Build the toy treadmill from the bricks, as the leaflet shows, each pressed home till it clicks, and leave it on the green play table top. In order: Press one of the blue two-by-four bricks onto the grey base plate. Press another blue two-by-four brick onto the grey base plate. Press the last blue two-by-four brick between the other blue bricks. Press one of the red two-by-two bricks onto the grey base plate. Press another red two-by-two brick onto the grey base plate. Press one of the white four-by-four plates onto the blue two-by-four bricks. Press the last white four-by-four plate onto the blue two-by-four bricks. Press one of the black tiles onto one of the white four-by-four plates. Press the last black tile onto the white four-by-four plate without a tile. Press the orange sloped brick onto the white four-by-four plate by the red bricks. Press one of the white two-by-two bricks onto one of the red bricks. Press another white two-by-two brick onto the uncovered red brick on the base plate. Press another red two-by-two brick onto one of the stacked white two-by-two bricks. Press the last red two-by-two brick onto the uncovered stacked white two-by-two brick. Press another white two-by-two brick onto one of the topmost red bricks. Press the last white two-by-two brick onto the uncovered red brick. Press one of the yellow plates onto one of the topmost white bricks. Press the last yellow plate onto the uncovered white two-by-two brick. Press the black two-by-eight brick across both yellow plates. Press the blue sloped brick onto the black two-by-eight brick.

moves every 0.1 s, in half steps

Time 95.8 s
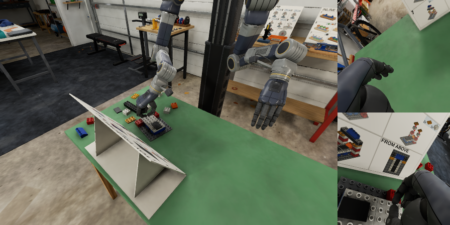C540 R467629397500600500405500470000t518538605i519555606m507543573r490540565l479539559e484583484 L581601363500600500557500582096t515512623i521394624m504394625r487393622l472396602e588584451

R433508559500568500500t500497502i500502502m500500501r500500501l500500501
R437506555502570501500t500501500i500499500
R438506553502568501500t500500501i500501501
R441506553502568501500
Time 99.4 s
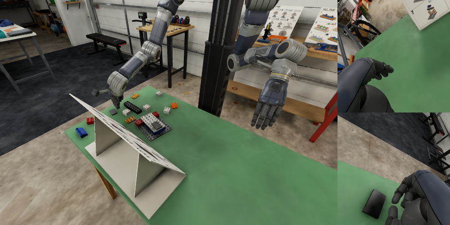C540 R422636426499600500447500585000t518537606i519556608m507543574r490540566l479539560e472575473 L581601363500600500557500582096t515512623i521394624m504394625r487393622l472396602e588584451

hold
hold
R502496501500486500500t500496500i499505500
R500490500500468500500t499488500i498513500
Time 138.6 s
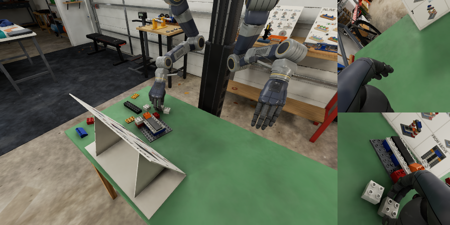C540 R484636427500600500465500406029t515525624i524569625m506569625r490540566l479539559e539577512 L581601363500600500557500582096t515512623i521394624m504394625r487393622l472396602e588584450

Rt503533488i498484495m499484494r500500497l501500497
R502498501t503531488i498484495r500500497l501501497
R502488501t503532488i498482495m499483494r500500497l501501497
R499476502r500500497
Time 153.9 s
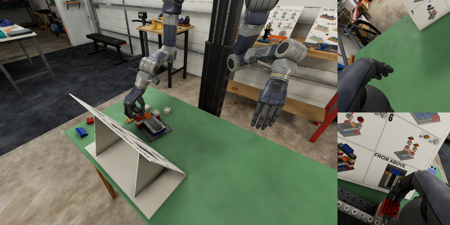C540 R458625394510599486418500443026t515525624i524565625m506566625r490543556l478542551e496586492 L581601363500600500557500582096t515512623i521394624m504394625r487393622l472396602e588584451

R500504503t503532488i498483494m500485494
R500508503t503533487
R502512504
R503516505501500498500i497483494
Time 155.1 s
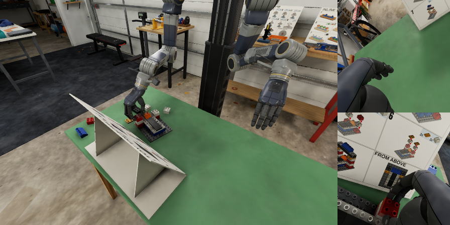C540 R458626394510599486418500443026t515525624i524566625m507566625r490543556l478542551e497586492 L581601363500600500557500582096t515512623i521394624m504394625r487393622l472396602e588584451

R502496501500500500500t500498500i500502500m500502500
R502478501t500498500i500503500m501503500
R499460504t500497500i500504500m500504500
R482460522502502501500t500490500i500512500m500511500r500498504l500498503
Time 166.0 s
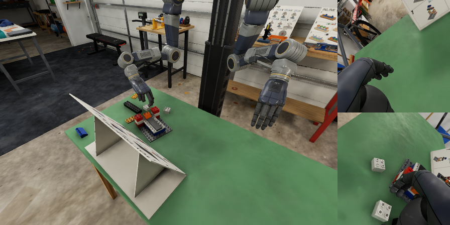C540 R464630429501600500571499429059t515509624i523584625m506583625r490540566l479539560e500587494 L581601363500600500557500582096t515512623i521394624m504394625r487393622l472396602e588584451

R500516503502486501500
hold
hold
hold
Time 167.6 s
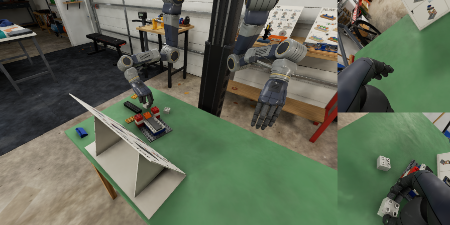C540 R464631429500600500574500433025t515526624i523566625m506566625r490540562l479539556e499587493 L581601363500600500557500582096t515512623i521394624m504394625r487393622l472396602e588584451

R502472501r500500497l500500498
Rt503531488i498483494m500486494r500500497l500500498
Rt503528490i499484495m500488495l500501498
Rt502526492i499485496m500489496r500501498l500501498
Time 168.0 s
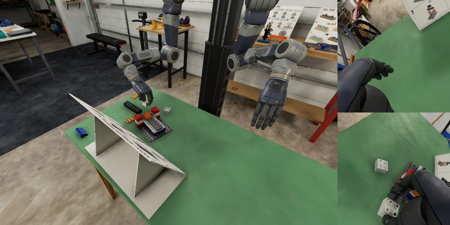C540 R465629429500600500574500433026t515525624i524566625m505566625r490540559l479540553e499587493 L581601363500600500557500582096t515512623i521394624m504394625r487393622l472396602e588584451

R498496499t502524492i499487496r500501498l500501498
R499482486500502500500t502523493m500490496
R495464468500506500500t502521493i498488496r500501499l500501499
R491454441500510500500t501520494m500491496e461494475
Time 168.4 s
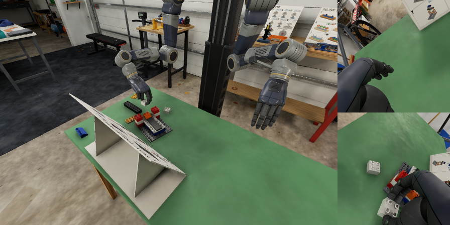C540 R464624424500600500572500430026t515525624i524566625m506566625r490541557l478541551e496586491 L581601363500600500557500582096t515512623i521394624m504394625r487393622l472396602e588584451

R489452419501514498500t502522493m500490496r499501499l500501499
R487456409501516498500t502527491i498486496m500488496r499501499
R486462406500516500500t503530490i498484495m500487495r500502499
R487474415500514500500t503531489
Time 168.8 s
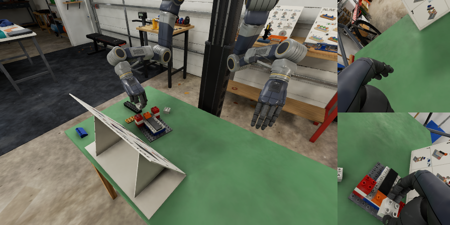C540 R460615404501600502563501423026t515525624i523566625m507566625r490543556l478542551e486583481 L581601363500600500557500582096t515512623i521394624m504394625r487393622l472396602e588584450

R492486428500512500500t503530490r500501500
R494504451498508499500t503529490
R496516473498504499500t503528491i498485495
R499514489t503527491m499488495
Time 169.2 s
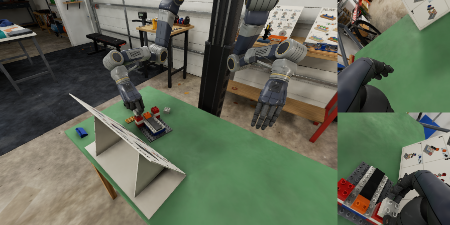C540 R459617394503600502560500420026t515525624i523566625m507566625r490543556l478542551e481580474 L581601363500600500557500582096t515512623i521394624m504394625r487393622l472396602e588584451

Rt503526492i498486496
Rt503525492m499489496
Ri499487496
R500500503499502502500t503524493
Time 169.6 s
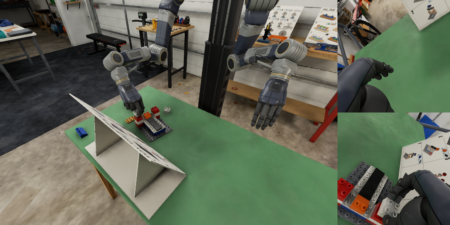C540 R459617394502600502560500420026t515525624i523566626m506566625r490543556l478542551e481579474 L581601363500600500557500582096t515512623i521394624m504394625r487393622l472396602e588584451

R499506504499504502500
R498510506499506502500
R501510506
R500508503500502500500
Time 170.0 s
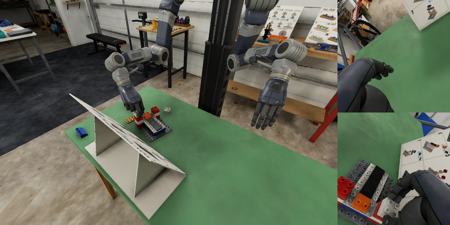C540 R459619395502600501557500418026t515525624i524566625m506566625r490543556l478542551e483580476 L581601363500600500557500582096t515512623i521394624m504394625r487393622l472396602e588584451

R502504501
hold
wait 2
R500502500t503529490i498485495m499488495
R501502498t504533487i497483494m499485494
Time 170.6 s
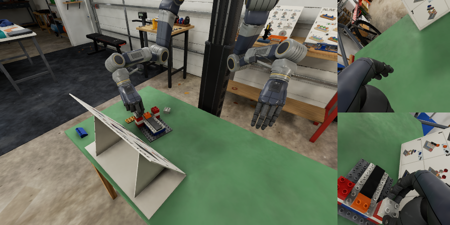C540 R459619394502600501557500418026t515525624i524565625m506566625r490543556l478542551e483580475 L581601363500600500557500582096t515512623i521394624m504394625r487393622l472396602e588584451

R501504498t504534487
R502508501
R502512504i498482494m500485493
R502516504
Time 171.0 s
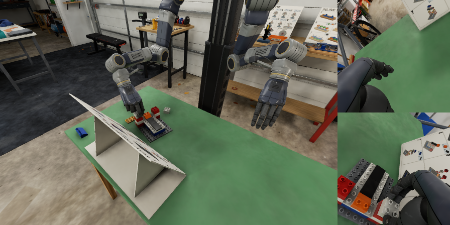C540 R459620394501600501557500418025t515525624i523565625m506566625r490543556l478542551e483580475 L581601363500600500557500582096t515512623i521394624m504394625r487393622l472396602e588584451

R502520507503500500500
R502522507
hold
hold
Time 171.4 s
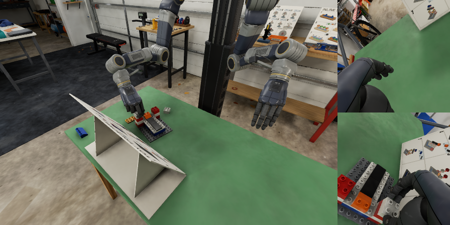C540 R459621394501600501557500418025t515525624i524565625m507566624r490543556l478542551e483580475 L581601363500600500557500582096t515512623i521394624m504394625r487393622l472396602e588584450

R502510504t503526492i498487496m499488496
R502500501501500498500t501509498i499495499m500496499
R500500500t500499500i500501500m500501500
R500496503t500498500i500502500m500502500
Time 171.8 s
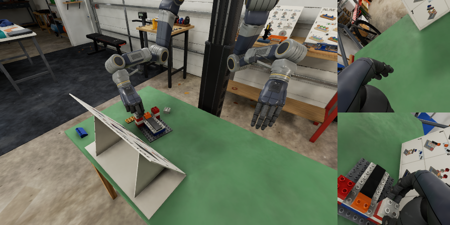C540 R459620394502600502557500418029t515523624i524567626m507567625r490543556l478542551e482580475 L581601363500600500557500582096t515512623i521394624m504394625r487393622l472396602e588584450

R500478503t500498500i500503500m500503500
R503462505500498500500t500497500i500504500m500504500
R523474519499492502500t500490500i500512500m500512500r500498503l500499504
R548500539499482502500t500487500i500515500m500514501r500498506l500499503
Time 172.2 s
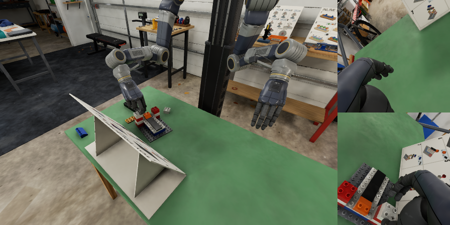C540 R462616397501600501560500420045t515516624i524576626m507577625r490542558l478541553e483581476 L581601363500600500557500582096t515512623i521394624m504394625r487393622l472396602e588584451

R574510561500464500500t500491500r500499504l501498505
R593510576500450500500r500500502l500500503
R600514580497442500500r500500502l500500503
R597522577497440500500l500500502
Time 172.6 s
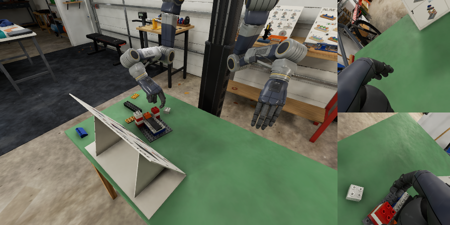C540 R482618413500600500585500448059t514510624i524584626m507584626r490541562l478540557e492585486 L581601363500600500557500582096t515512623i521394624m504394625r487393622l472396602e588584451

R579538565500448500500r500500502
R559552548501460498500r500500502l501500501
R536552529501472498500r500500502l501500501
R514544514500484500500r500500502
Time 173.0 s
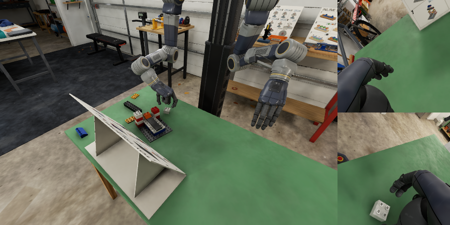C540 R493629421500600500596500473059t515510624i524584626m507584626r490541564l479540558e498587492 L581601363500600500557500582096t515512623i521394624m504394625r487393622l472396602e588584450

R503524505500492500500l500499501
Rr500499501
R502500501
hold
R502502501t500505500i500496500m499495500
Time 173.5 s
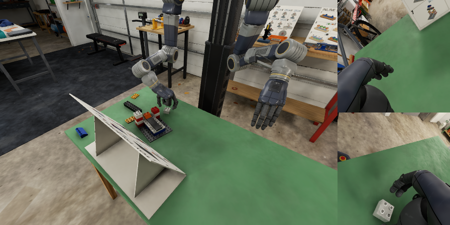C540 R493631421500600500597500475059t515510624i524584626m507584626r490540566l478539559e498587492 L581601363500600500557500582096t515512623i521394624m504394625r487393622l472396602e588584450

R500512500500502500500t500512500i500489500m499488500
R500526500500504500500t500512500i500488500m500487500
R500526503t500511500i500488500m500487500
R500518503t500510500i500494500m500494500
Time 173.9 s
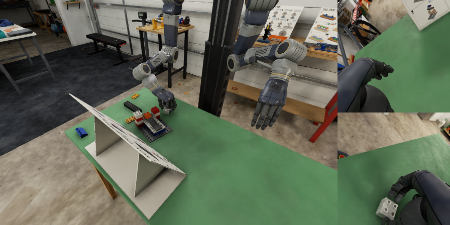C540 R493635421500600500596500473033t515522624i524571626m506569626r490540566l478539559e498587493 L581601363500600500557500582096t515512623i521394624m504394625r487393622l472396602e588584450

R500510503t500504500i500494500m500495500
Rt501504499i500497499m500496498
Rt502517495i499491497m500489496r500500498l501501498
R500500503t503530489i498485495m499484493r500500497
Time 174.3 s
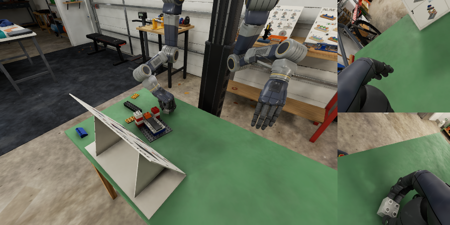C540 R493636421500600500596500473026t515525624i524567625m507566625r490540565l479540558e498587493 L581601363500600500557500582096t515512623i521394624m504394625r487393622l472396602e588584450

R500490503t504533487i498484495m499483493r500500497l501500497
R502480501t504534487i498483495m499482492r500500497l500500498
R500466500t503533487r500500497l500500498
R502460501r500500497l500500498
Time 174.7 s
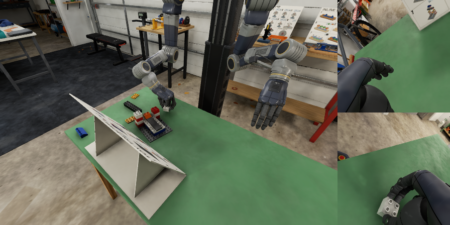C540 R493631421500600500596500473025t515526624i524567625m506566625r490540561l479540555e498587493 L581601363500600500557500582096t515512623i521394624m504394625r487393622l472396602e588584450

R502474501t503530489i498484495m499483493r500500497l500501498
Rt503527491i498486496m499484494l500501498
R499498502t502524492i498487496m499486495r500501498l500501498
Rt502522493i499488497m499487495r500501498l500501498
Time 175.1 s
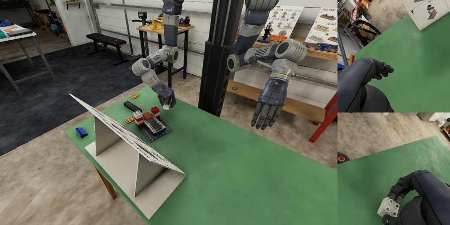C540 R493629421500600500596500473026t515525624i523567625m506566626r490541558l478541553e498587492 L581601363500600500557500582096t515512623i521394624m504394625r487393622l472396602e588584450

R500494500500502500500t501520494i499489497m500488495l500501498
R495472496500514500500t501519495i499490498m500488496r499501499
R488446490500530500500
R472436477500548500500t502522493i499489497m499488495r500502499
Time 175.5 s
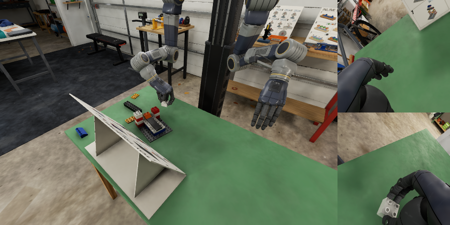C540 R491623420500600500593500462026t515524624i524566626m507566626r490541557l478542551e498587493 L581601363500600500557500582096t515512623i521394624m504394625r487393622l472396602e588584450

R457440464500560500500i499490497
R450458457498560499500r500501499
R452478458498552499500t502524493i498490497
R466504469500536500500t502526492i498489496m499487495
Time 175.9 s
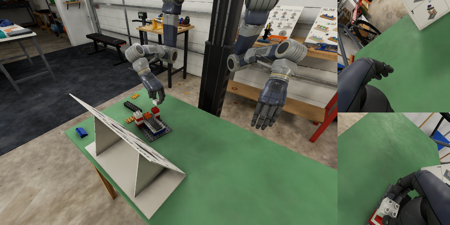C540 R480614410501600500566499425026t515525624i524566625m506565625r490543556l478542551e496586490 L581601363500600500557500582096t515512623i521394624m504394625r487393622l472396602e588584450

R478520482499524502500
R491518492499512502500
Rt503528491i499488497
Rt503529490i499487496m500486494
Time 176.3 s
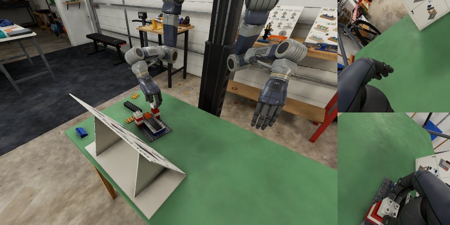C540 R478617408500600500560500420026t515525624i524566625m506565625r490543556l478542551e497586490 L581601363500600500557500582096t515512623i521394624m504394625r487393622l472396602e588584450

hold
R500502503t502528491
R502508501
R503514500t502526492i498488497
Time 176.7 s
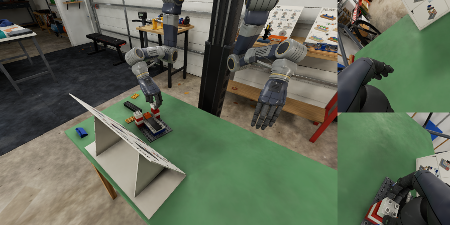C540 R478618408500600500560500420026t515525624i524566625m507565625r490543556l478542551e497586491 L581601363500600500557500582096t515512623i521394624m504394625r487393622l472396602e588584450

R503512500t502525492i498489497m499487495
R502508501t502524493i498490497m499488495
Rt502523493
R500502503t502522494m499489496
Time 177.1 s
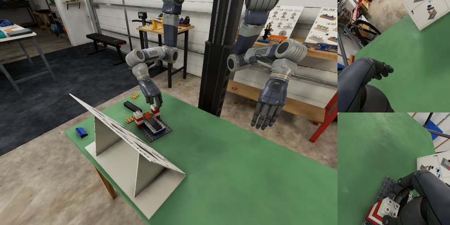C540 R479620408500600499560499420026t515525624i523566625m507565625r490543556l478542551e497586491 L581601363500600500557500582096t515512623i521394624m504394625r487393622l472396602e588584450

Ri499490497
Rt502524493m499488496
Rt503528490i499487496m499486494
R500506503t503534487i498485495m499483493
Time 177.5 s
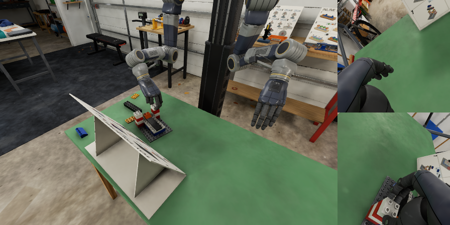C540 R479620408500600499560499420026t515525624i524566625m506565625r490543556l478542551e497586491 L581601363500600500557500582096t515512623i521394624m504394625r487393622l472396602e588584450

R500510503i498484495
R502514504t503534487
R503518505
R502520507503500500500
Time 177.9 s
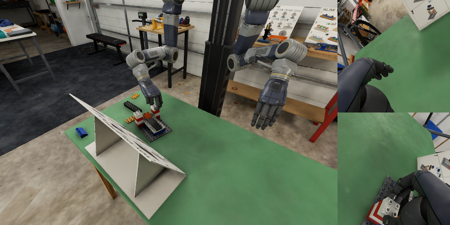C540 R479621408500600499560499420025t515525624i524566625m505565625r490543556l478542551e497586491 L581601363500600500557500582096t515512623i521394624m504394625r487393622l472396602e588584450

R502520507
R502522507
hold
hold
R502510504t503526492i498487496m500487495
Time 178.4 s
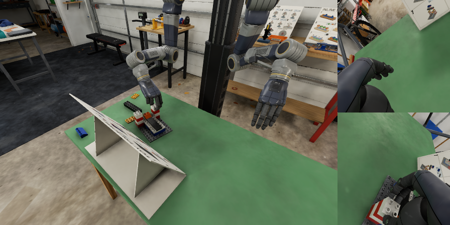C540 R479621408500600499560499420025t514525624i524566625m505565625r490543556l478542551e497586491 L581601363500600500557500582096t515512623i521394624m504394625r487393622l472396602e588584450

R500502503t501509498i499496499m500495499
R502500501500500500500t500499500i500501500m500501500
R500498503t500498500i500502500m500502500
R500480503t500498500i500503500m500503500
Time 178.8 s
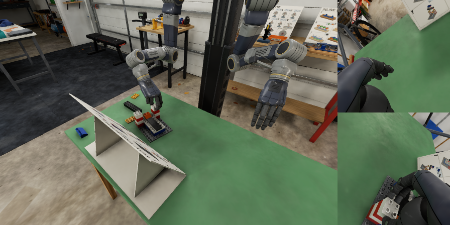C540 R479620408500600500560500420030t515522624i524568625m505568626r490543556l478542551e497587491 L581601363500600500557500582096t515512623i521394624m504394625r487393622l472396602e588584450

R500458503t500497500i500504500m500504500
R502446501t500494500i500507500m500508500r500498504l500498504
R502450501t500496500r500499504l500499503
R502470501m501504500r500498507l501498506
